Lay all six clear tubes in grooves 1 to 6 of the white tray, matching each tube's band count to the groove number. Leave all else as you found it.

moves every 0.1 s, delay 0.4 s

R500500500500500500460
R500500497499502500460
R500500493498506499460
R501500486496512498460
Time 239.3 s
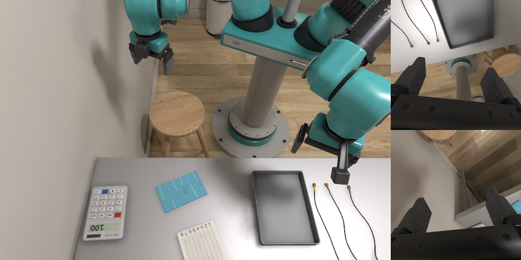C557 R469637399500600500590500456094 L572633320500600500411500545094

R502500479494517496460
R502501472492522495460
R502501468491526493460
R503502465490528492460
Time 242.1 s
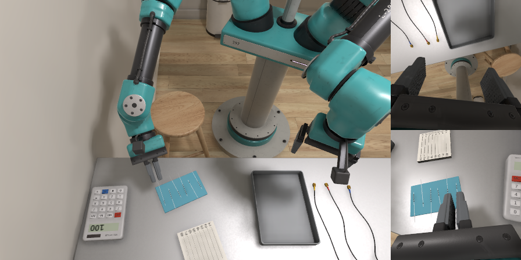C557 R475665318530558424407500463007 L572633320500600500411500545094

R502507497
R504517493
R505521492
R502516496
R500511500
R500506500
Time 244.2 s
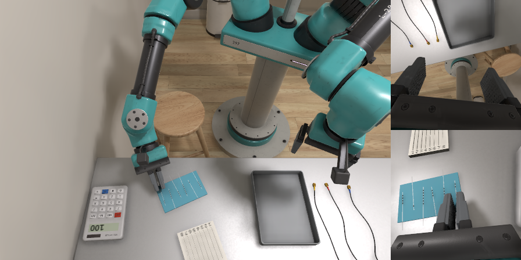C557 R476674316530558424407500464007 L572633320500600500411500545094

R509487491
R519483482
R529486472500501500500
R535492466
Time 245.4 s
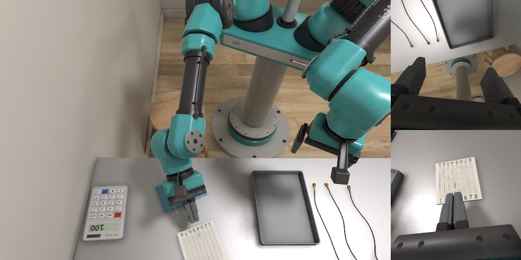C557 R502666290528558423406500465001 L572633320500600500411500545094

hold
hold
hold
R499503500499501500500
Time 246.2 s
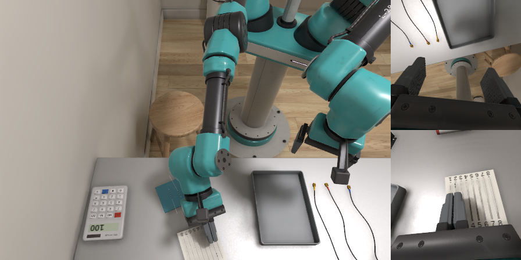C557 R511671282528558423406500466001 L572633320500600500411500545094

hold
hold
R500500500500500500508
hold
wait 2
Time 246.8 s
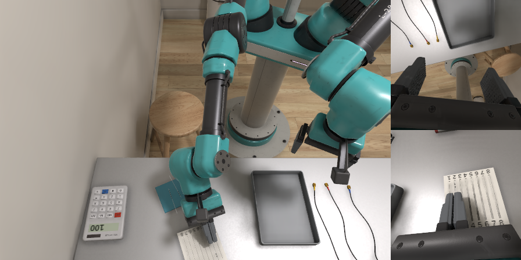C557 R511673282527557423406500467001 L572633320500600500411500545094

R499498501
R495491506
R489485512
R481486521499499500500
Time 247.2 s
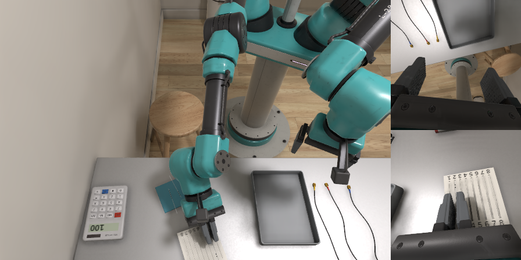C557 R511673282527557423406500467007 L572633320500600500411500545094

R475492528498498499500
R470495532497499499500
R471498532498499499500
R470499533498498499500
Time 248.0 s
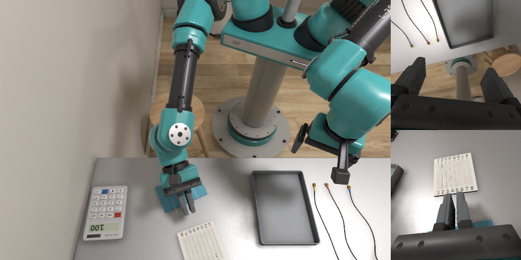C557 R495667299529553421406500466007 L572633320500600500411500545094

R493511508
hold
R499503501500500500500
hold
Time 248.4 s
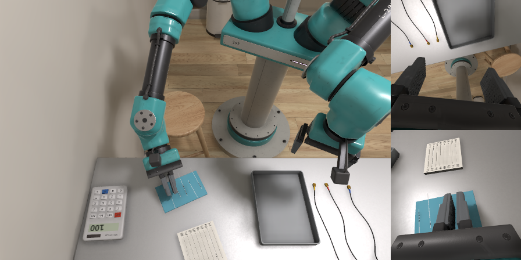C557 R484670311531551419407500464007 L572633320500600500411500545094

hold
R500503500
R499507500
hold
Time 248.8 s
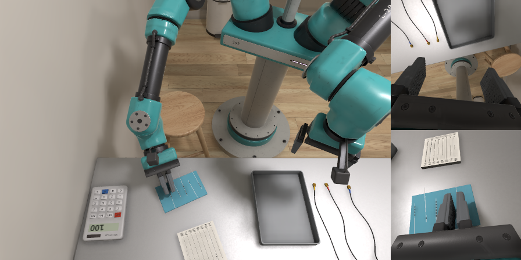C557 R483672312532550420407500463007 L572633320500600500411500545094

R500502501
hold
hold
R500501499500500500497
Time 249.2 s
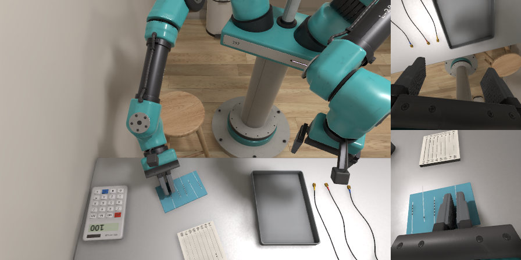C557 R483674312532550420407500463007 L572633320500600500411500545094

hold
hold
hold
hold
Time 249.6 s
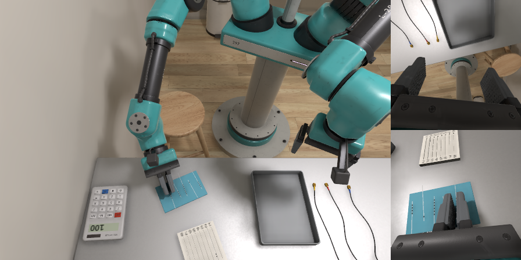C557 R483674313532550419407500463006 L572633320500600500411500545094

hold
R505492493
R510483485500501500500
R517483472
R523489462500502500500
R526493458500503500500
R526495457
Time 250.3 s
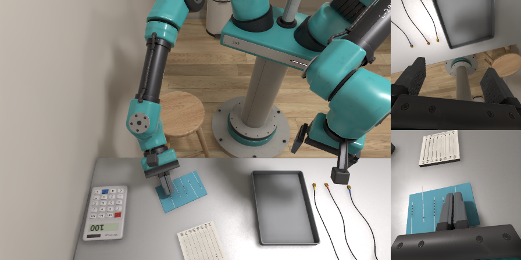C557 R484672311532550420407500463001 L572633320500600500411500545094

R524502460500502500500
R521508465500502501500
R514510477499502501500
R507511489
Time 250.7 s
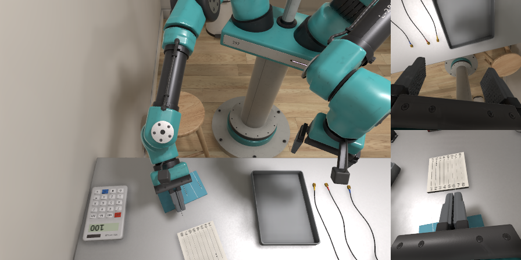C557 R493667297530550419406500466001 L572633320500600500411500545094

R502506496
hold
hold
hold
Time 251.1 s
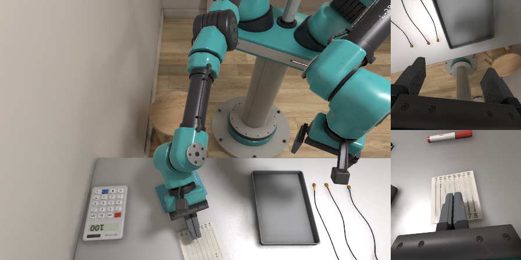C557 R502669283528551418405500468001 L572633320500600500411500545094

R500503500
R500506500
hold
hold
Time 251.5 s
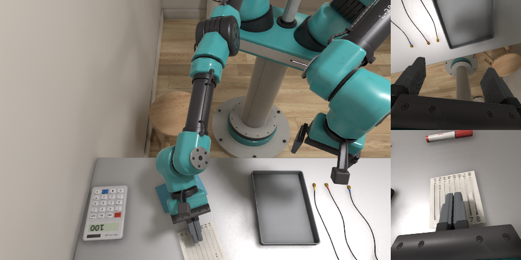C557 R502671282527550418405499468001 L572633320500600500411500545094

hold
hold
R501501500
hold
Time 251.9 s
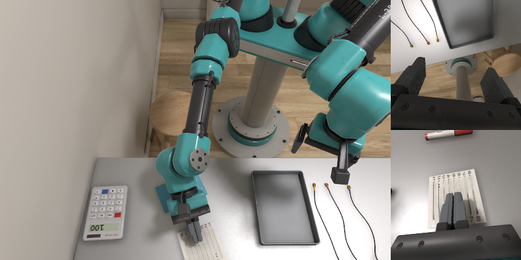C557 R502672282527550418405499468001 L572633320500600500411500545094

hold
hold
R500500500500500500508
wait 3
R499495503
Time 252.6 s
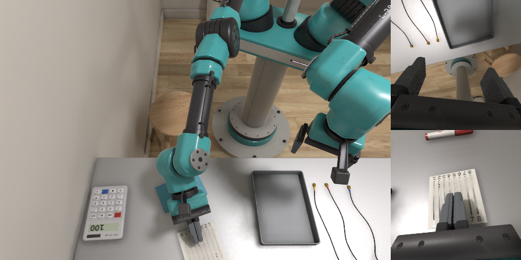C557 R502673282527550418405499468001 L572633320500600500411500545094

R496487510500499500500
R491483521500497500500
R486489532500495500500
R482495539501494499500
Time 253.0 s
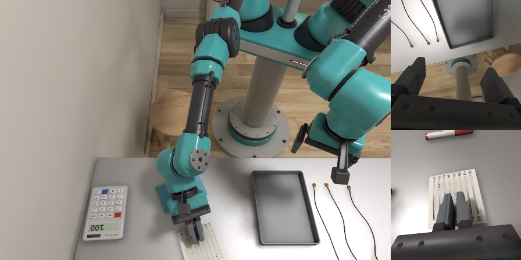C557 R502673282527550418405499468008 L572633320500600500411500545094

R481498542501494499500
R482499542500494500500
R482500542500493500500
R482503540501493500500
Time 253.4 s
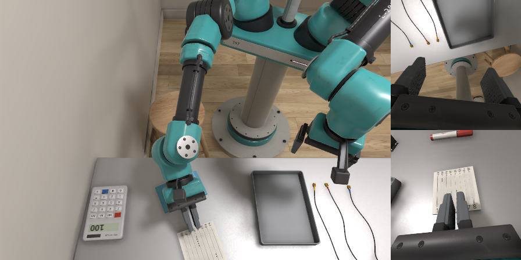C557 R499667290530550419406499465008 L572633320500600500411500545094

R484509536501494500500
R488512528500496499500
R493513516500497499500
R498509506
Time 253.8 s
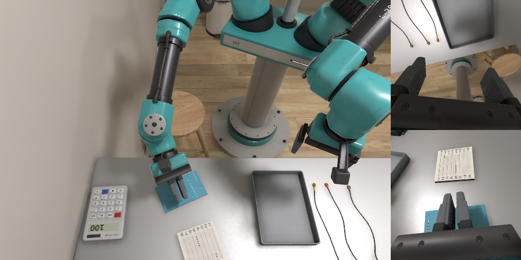C557 R491666308537550422410499457008 L572633320500600500411500545094

R499505502
hold
hold
hold
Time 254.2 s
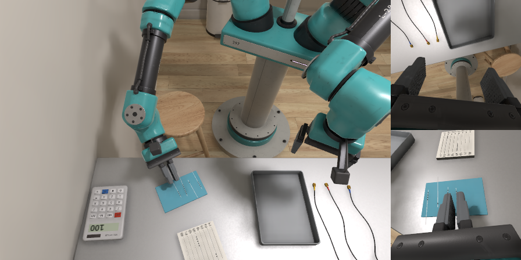C557 R486671320542550424413500451008 L572633320500600500411500545094

R501502499
R501504498
R501504498
R500504499
hold
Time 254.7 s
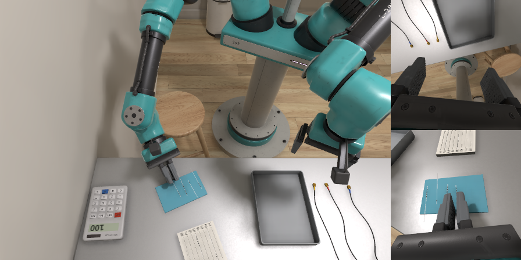C557 R486672320543550425413500451008 L572633320500600500411500545094

hold
hold
R500501500500500500497
hold
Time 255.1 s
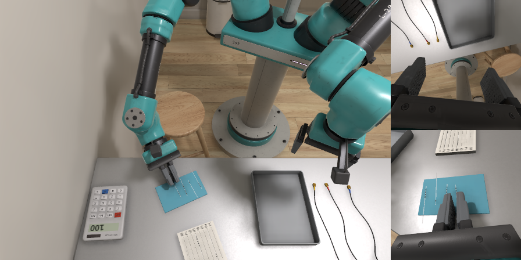C557 R486673319543550425413500451008 L572633320500600500411500545094

hold
hold
R502496497
R506487490501502500500
R512483479500503501500
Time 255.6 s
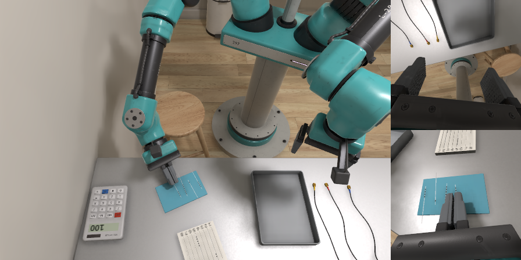C557 R486674319543550425413500451001 L572633320500600500411500545094

R519487467500504501500
R524493459500505500500
R525494457500506500500
R524496457500506500500
R524496458499506500500
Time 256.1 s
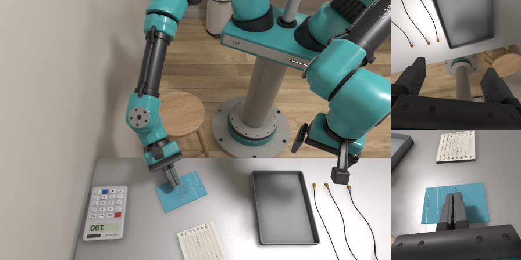C557 R488669315541550424412500453001 L572633320500600500411500545094

R523501460499506500500
R521506463500506500500
R517511471500505500500
R510511483
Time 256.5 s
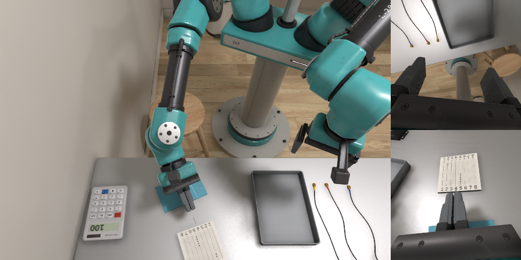C557 R499666297535551421409500459001 L572633320500600500411500545094

R503509493
R501504498
hold
hold
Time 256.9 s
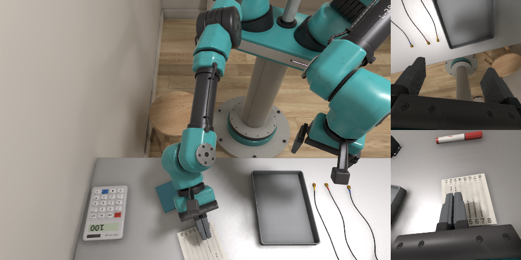C557 R508668282529551419406500466001 L572633320500600500411500545094

hold
R500503500
R500505500
R500505500
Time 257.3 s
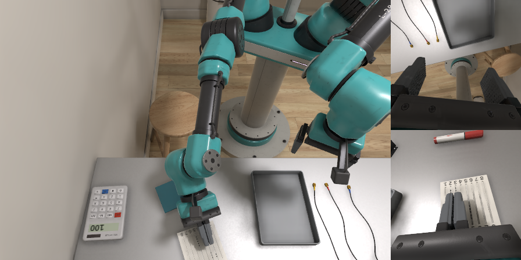C557 R509671280528550418406500467001 L572633320500600500411500545094

hold
hold
hold
hold
R501499500
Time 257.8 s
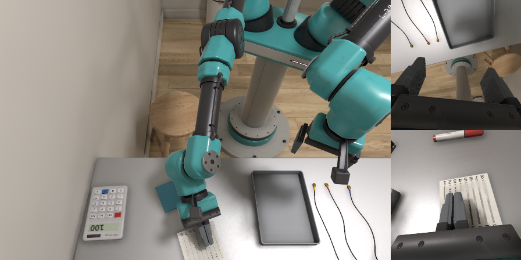C557 R509672280528550418406500467001 L572633320500600500411500545094

hold
hold
hold
R500501500500500500508
hold
